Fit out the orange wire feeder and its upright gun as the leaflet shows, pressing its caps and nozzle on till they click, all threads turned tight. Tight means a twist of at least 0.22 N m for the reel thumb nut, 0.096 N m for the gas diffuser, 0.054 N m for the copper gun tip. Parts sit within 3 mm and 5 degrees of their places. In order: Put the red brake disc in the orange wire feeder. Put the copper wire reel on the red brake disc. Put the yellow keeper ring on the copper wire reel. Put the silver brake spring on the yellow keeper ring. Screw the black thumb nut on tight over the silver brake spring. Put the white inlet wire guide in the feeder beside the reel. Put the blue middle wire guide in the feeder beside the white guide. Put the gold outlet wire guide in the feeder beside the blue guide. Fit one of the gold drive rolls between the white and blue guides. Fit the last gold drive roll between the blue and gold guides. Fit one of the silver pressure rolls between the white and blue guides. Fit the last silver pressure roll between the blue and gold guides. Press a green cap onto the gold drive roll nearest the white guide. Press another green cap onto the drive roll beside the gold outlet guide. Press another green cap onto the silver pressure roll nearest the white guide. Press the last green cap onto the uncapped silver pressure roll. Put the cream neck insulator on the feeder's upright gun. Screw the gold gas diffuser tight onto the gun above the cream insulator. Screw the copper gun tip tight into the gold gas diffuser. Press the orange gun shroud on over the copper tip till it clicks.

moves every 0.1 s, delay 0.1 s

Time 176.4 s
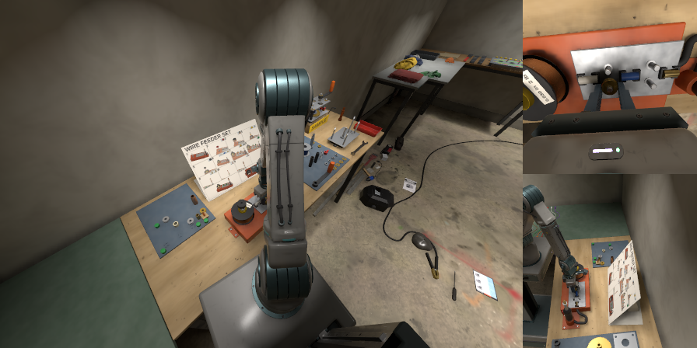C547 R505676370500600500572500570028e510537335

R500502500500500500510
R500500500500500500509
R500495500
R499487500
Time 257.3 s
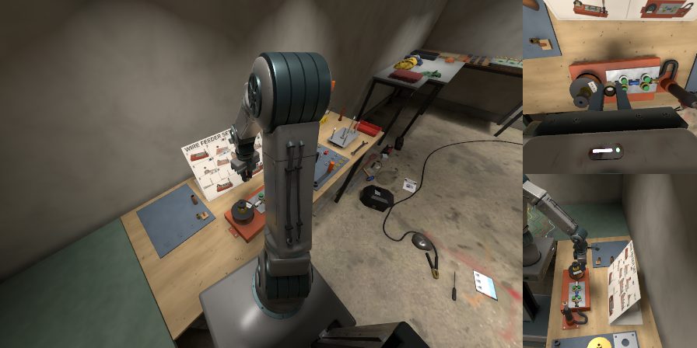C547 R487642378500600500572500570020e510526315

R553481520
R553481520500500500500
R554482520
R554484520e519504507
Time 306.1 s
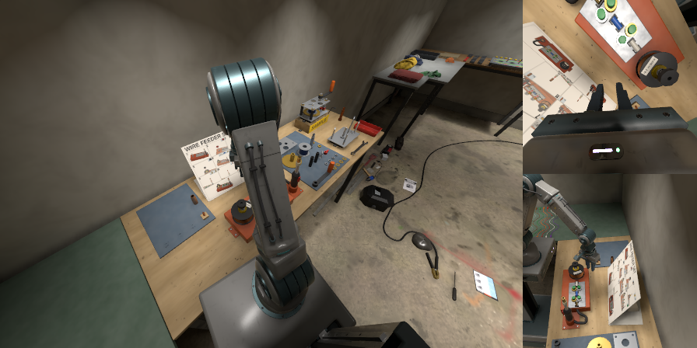C547 R477644384500600500511500401022e494530318

R459515480500480500500
R459515479500480500500
R459515477500480500500
R459516475499480500500
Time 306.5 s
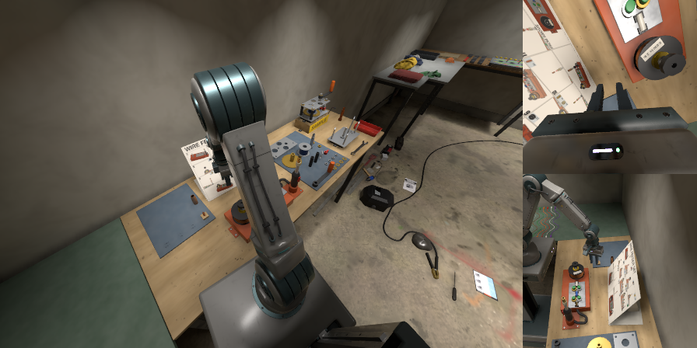C547 R460650376500600501538500408022e488531318

R457518474500480501500
R457521473500480501500
R457525473500481500500e478512506
R462526477500483500500
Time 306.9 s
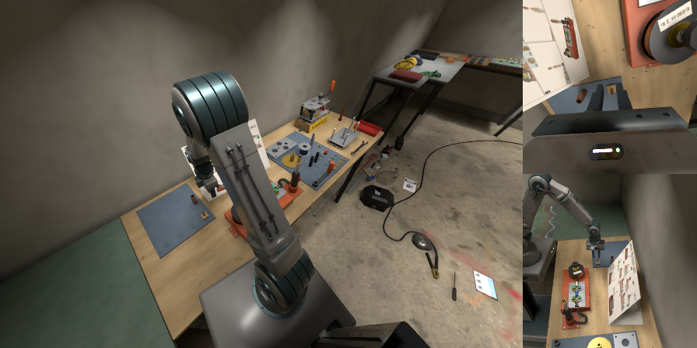C547 R443658365500600500563500422022e481534318

R470526482500486500500
R481523488500491500500
R489518493
R495513497500499501500
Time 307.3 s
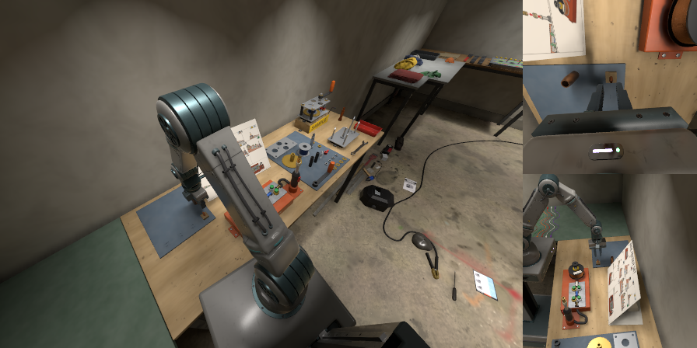C547 R432668358501600500575500434022e472539321

R498507499
R500504500
hold
hold
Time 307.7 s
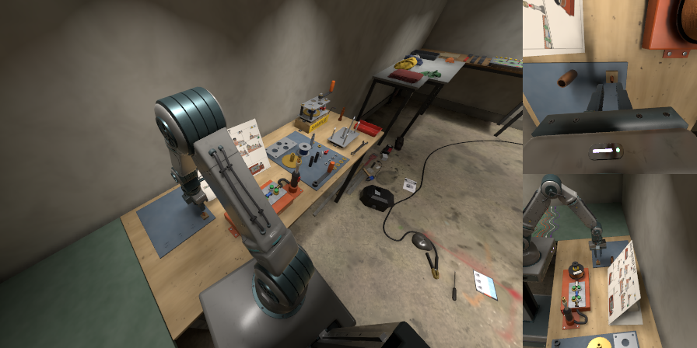C547 R431671358500600500575500434022e470541322

hold
R501500500
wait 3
R500506498
R501513496500501500500
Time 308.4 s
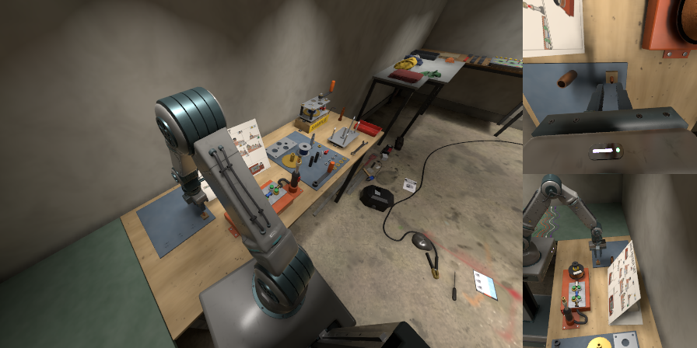C547 R431671358500600500575500434022e470541322

R501523496
R501528498
R501526499
R500519500
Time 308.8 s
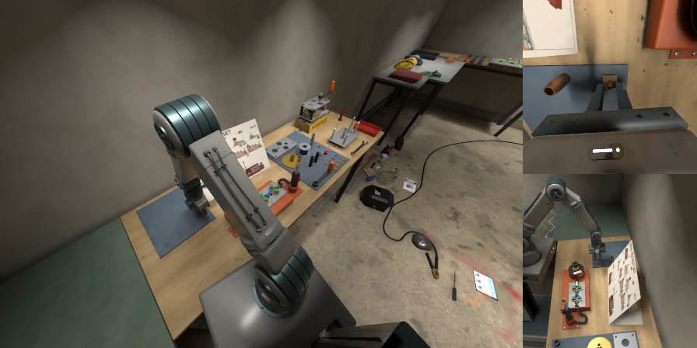C547 R432681356500600500574500433022e466546325

R500510500
R500506500
hold
hold
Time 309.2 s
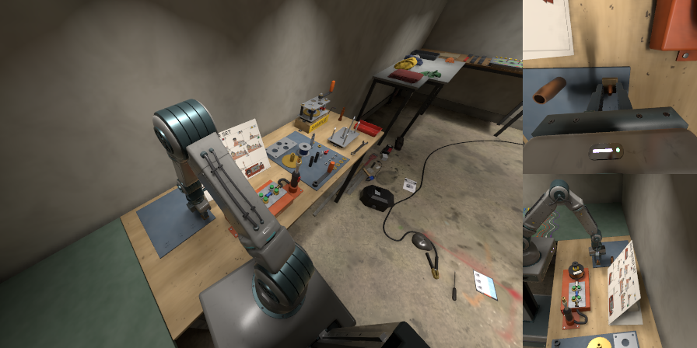C547 R432685356500600500574500433022e463549327

hold
R500500500500500500478
hold
hold
hold
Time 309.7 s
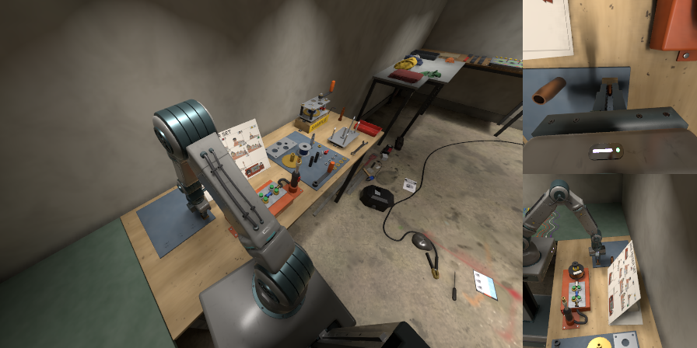C547 R432685356500600500574500433008e463549327

hold
hold
R501493500
R501485500
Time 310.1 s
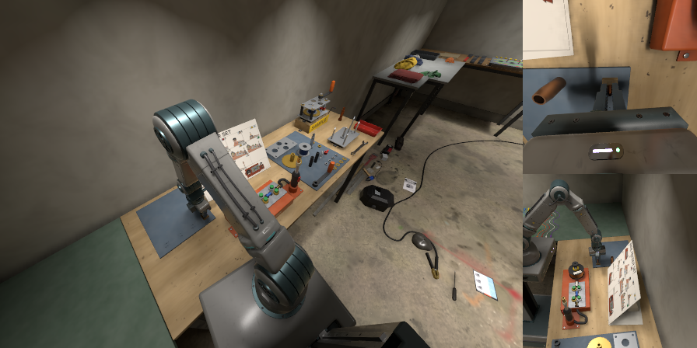C547 R432685356500600500574500433008e463549327

R506475502
R512469504500498500500
R524465509499492500500
R534464512499487499500
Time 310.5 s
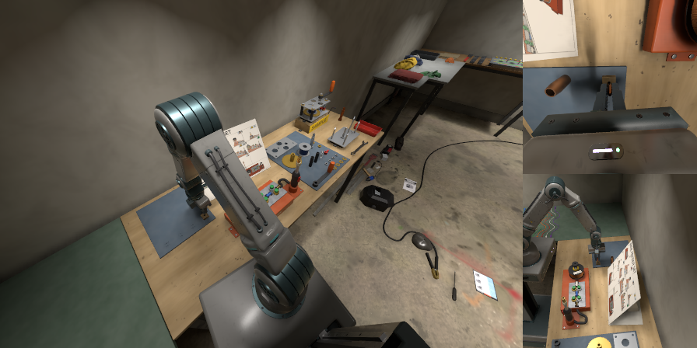C547 R434677357500600501575501434008e468543324

R542466515500485499500
R544468515500484500500
R545470516500482500500
R545471517500481500500
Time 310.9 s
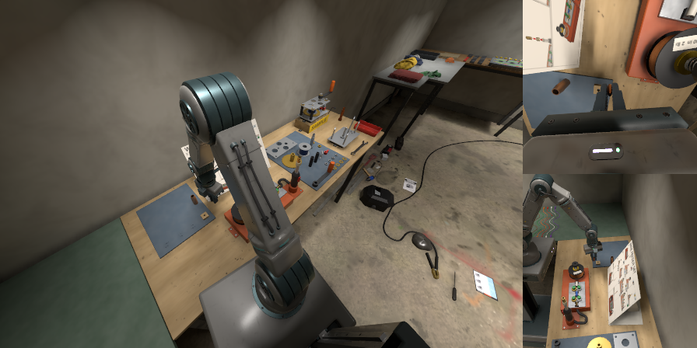C547 R449663363500600500587500450008e484534321

R545473516500481499500
R544474516500481499500
R543475516499480500500
R543476516499480500500
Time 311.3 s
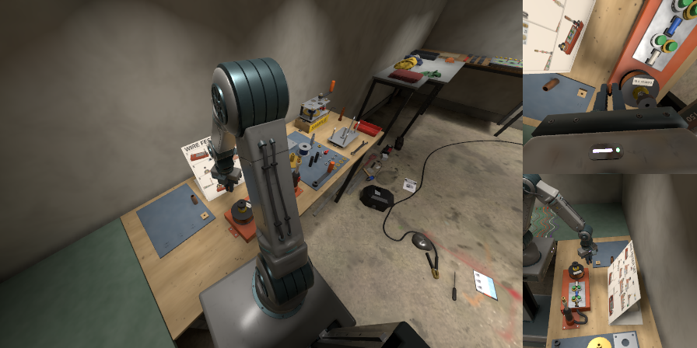C547 R467651370500600500597500474008e497529317

R543477516500480500500
R543477516500480500500
R543477516500481499500
R543477516500481499500
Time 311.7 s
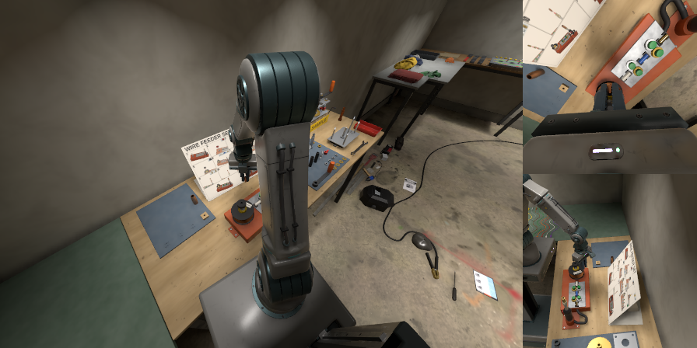C547 R484642376499600500600501502008e507526313

R543477516500480500500
R544478516500480500500
R546478517500481500500
R547478517500481499500
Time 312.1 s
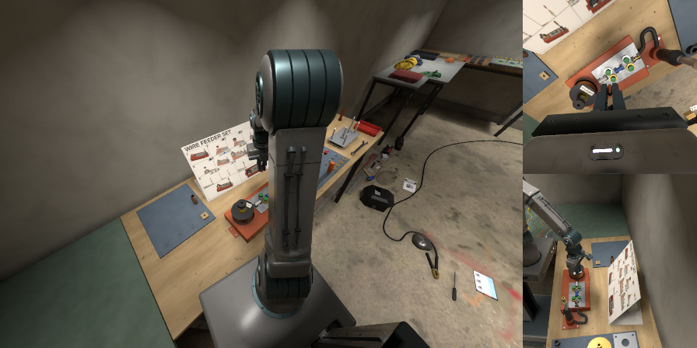C547 R502633383500600500596500529008e512525311

R548478517500481500500
R548479517500481500500
R549480518500482500500
R549483518500484499500
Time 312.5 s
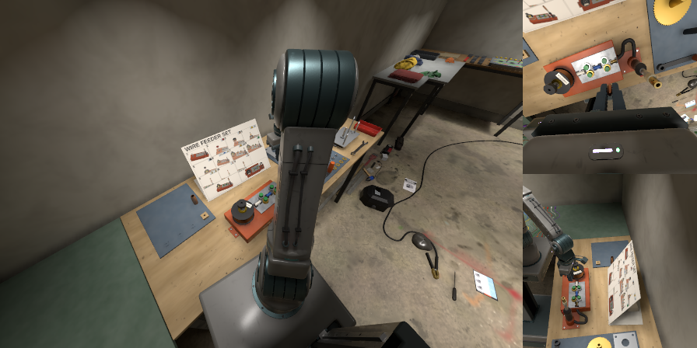C547 R521624390499600500585501553008e517525312

R543488516500487499500e517506511
R535494513500490500500
R524501508
R514505505501498500500
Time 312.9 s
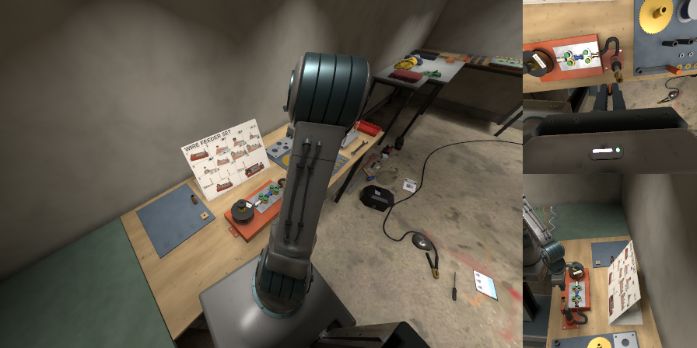C547 R538618397500600499573500568008e524527316

R506506503
R502504501
hold
R500502500
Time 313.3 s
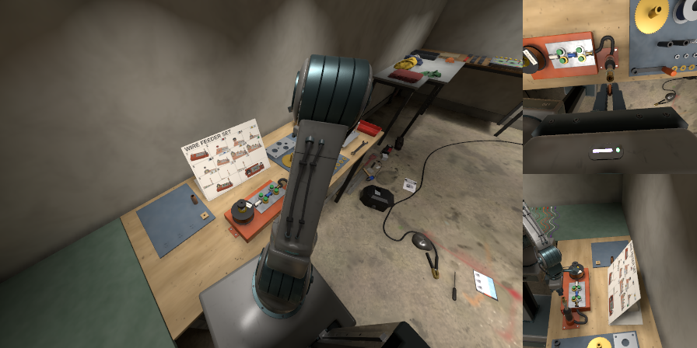C547 R542620398500600500572500569008e525528318

hold
hold
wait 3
R499500501
R499502502
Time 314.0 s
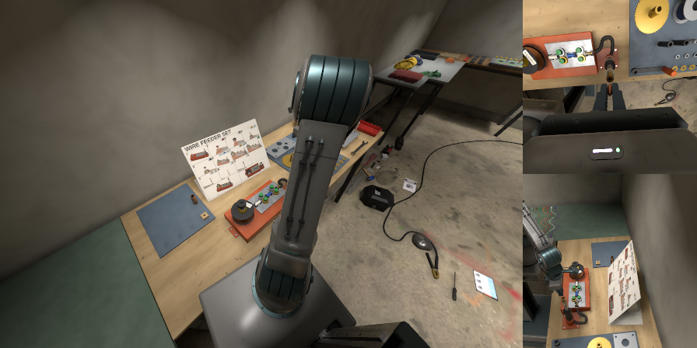C547 R542621398500600500572500569008e525528318

R498504503
R499506502
R499506501
R500506500
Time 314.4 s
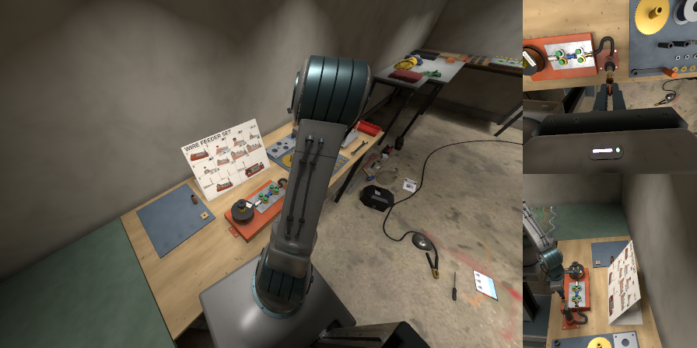C547 R542622399500600500572500569008e525529319

R500506500
R500506500
R500505499
R500505499
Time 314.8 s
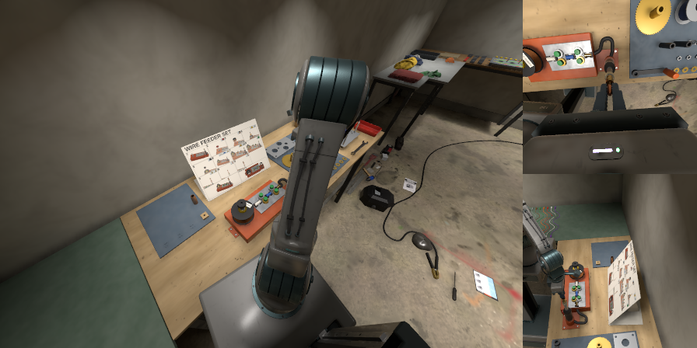C547 R542625399500600500572500569008e526529320

R500506500
R500506500
R500505500
R500503500
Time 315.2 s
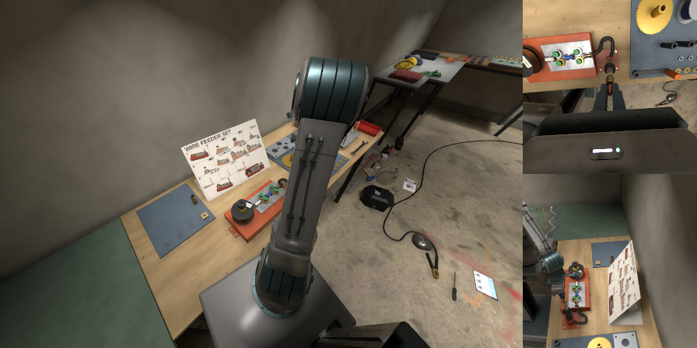C547 R542627399500600500572500569008e526530321

hold
R500500500
hold
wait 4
R500500500499508500506
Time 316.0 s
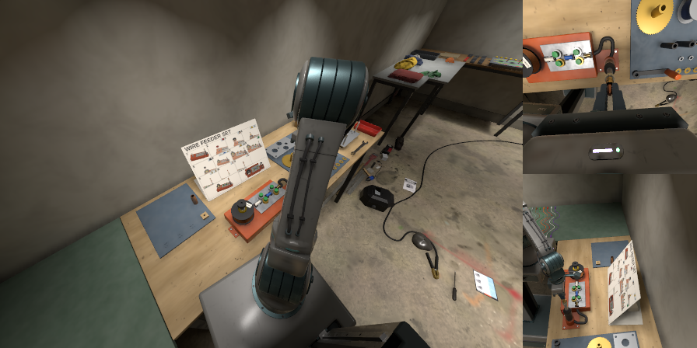C547 R542627399500600500572500569008e526530321

R500500500499518500500
R500500500500533500500
R500500500500546499500
R500500500500554499500
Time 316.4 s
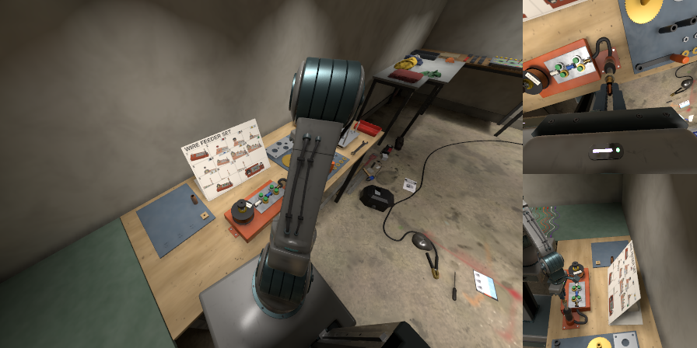C547 R542627399500600500590500543008e525530322

R500500500500555500500
R499500500500555500500
R499500500500555500500
R499500500500556500500
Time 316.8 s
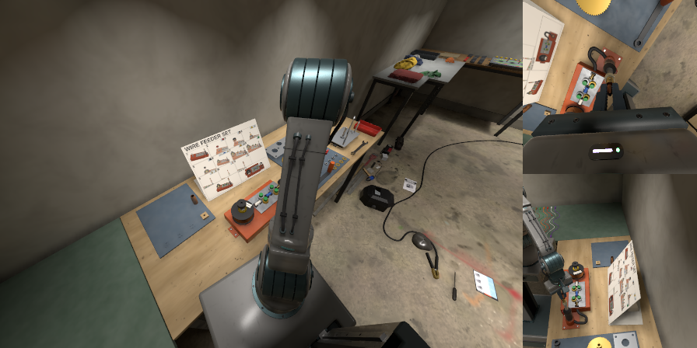C547 R542627399500600499595500468008e521530323

R499500500500556500500
R499500500500555500500
R499500500500555500500
R499500500500556499500
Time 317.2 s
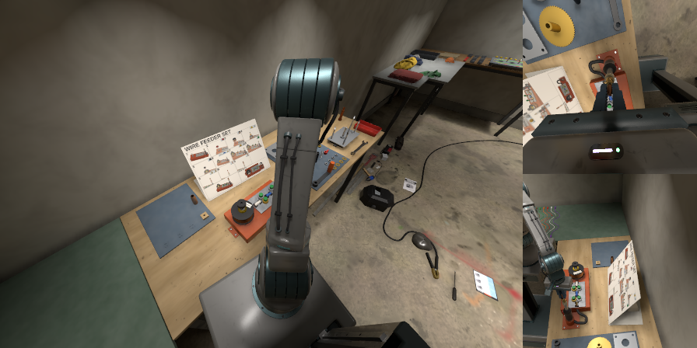C547 R542627399500600500546500411008e518530324

R499500500500556499500
R499500500501555500500
R499500500501555500500
R499500501500556500500
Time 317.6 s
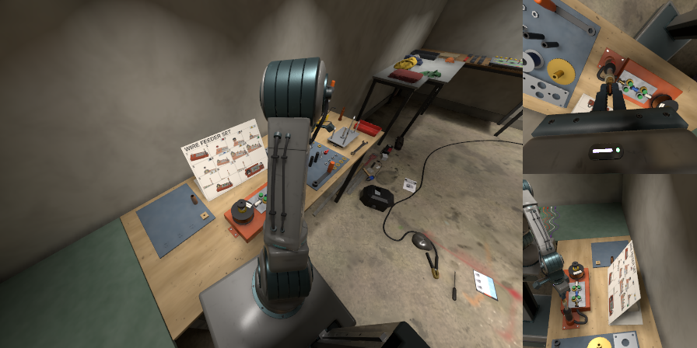C547 R542628399500600500471500404008e514531325

R499500501500556500500
R499500501500555500500e492502503
R499500501500555500500
R499500501500556500500
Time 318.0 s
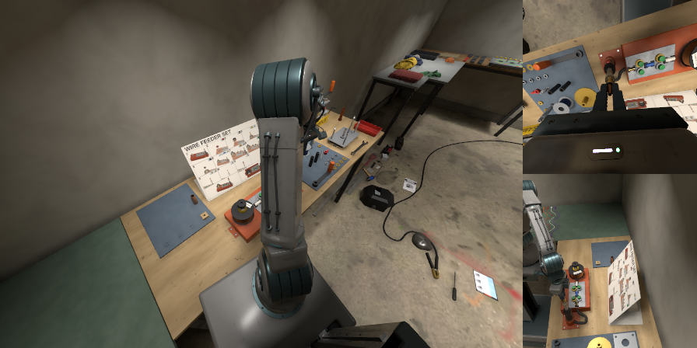C547 R542628399500600499412500452008e510531326

R499500501501552499500
R499500501501534499500
R499500501500514500500
hold
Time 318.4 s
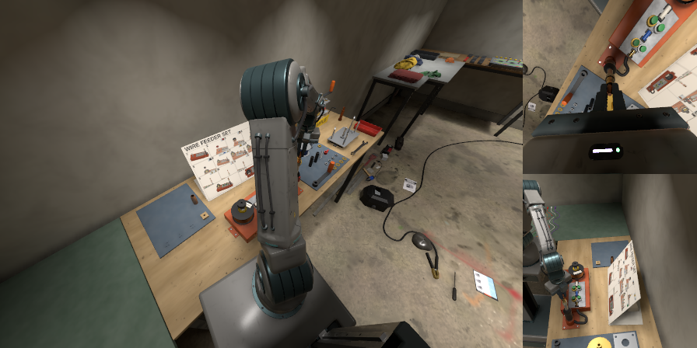C547 R542628399501600500400501509008e506532327

hold
R499500501501500500510
hold
R500500500500499500500
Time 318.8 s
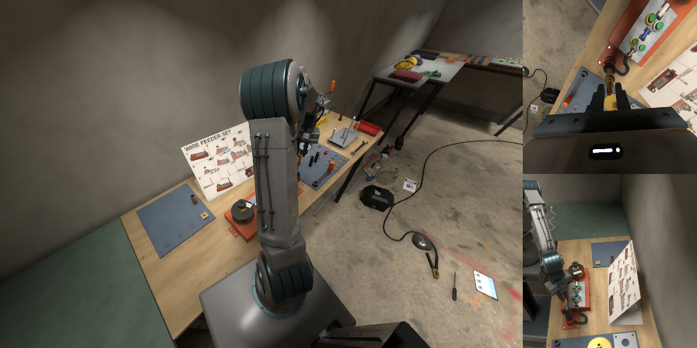C547 R542628399500600500401500511018e505532328

hold
R501500500500498500500
R500500500500492500500
R500500500500483500500
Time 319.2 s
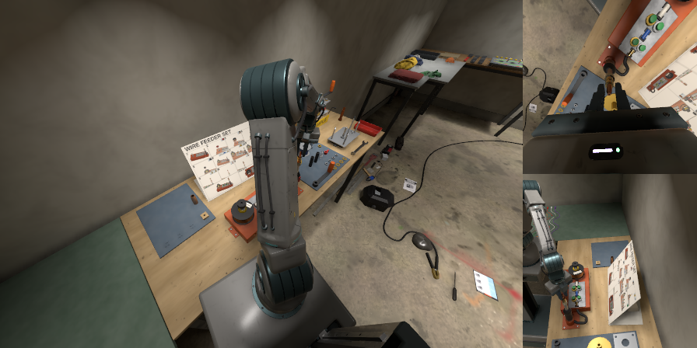C547 R542628399500600500400500508018e506532328

R500500500500467500500
R501500500500454500500
R500500499500447500500
R500500499500445500500
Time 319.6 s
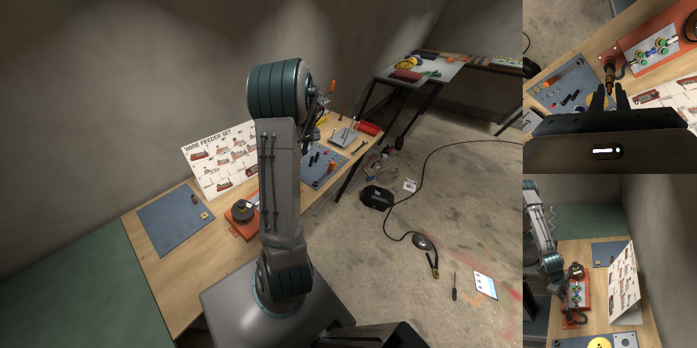C547 R542628399500600500408500460018e508532327

R500500500500444500500
R500500500499444500500
R500500500499445500500
R500500500500445500500
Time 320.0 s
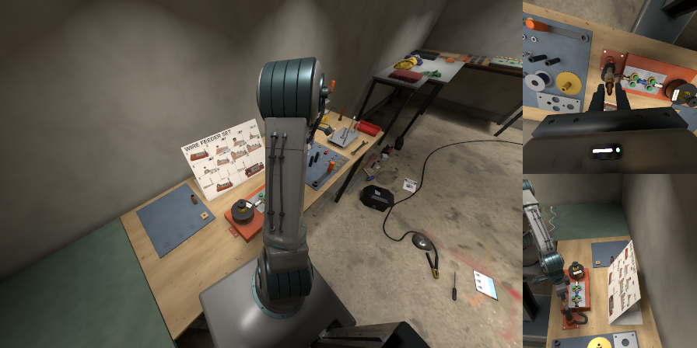C547 R542628399501600500463500407018e512531325

R500500500500445501500
R500500500500445501500
R500500500500444500500
R500500500500444500500
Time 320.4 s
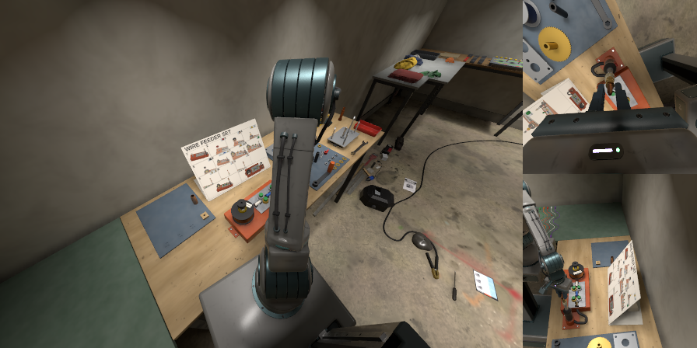C547 R542628399500600500537500407018e516530324

R500500500500445500500
R500500500499445500500
R500500500500445500500
R500500500500444500500
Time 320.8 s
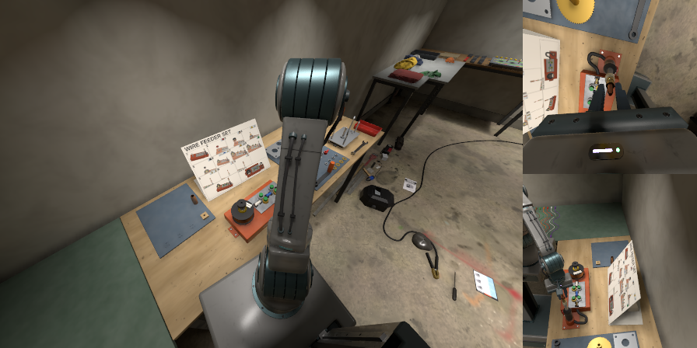C547 R542628399500600500592500460018e520530323

R501500500500445500500
R500500500499445500500
R500500500500445500500e512500497
R500500500500444500500
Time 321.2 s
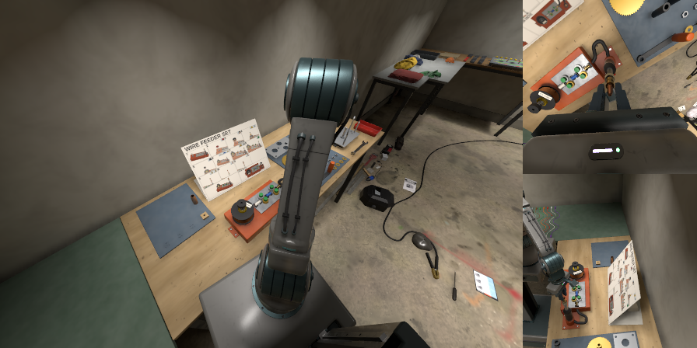C547 R542628399500600500594500535018e523530322

R501500499500444500500
R499500500500445500500
R499500500500445500500
R500500500500445500500
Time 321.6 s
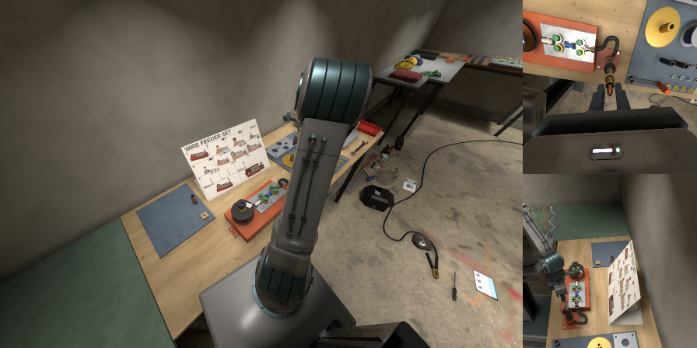C547 R542628399500600500543500590018e527530321

R501500500499444500500
R500500500500448500500
R500500500500466500500
R500500500500486500500
